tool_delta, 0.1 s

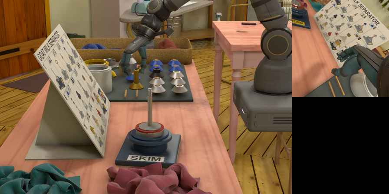R -35 404 1524, 5 99 -9, -87 0 -50, 34, tips 13 16 105, 18 62 106, 3 63 106. Base. Camera 1343, 0 31 95, 100 0 0

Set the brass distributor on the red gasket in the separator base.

R435465494501493499501t500500500i500500500m500500500 B500500500
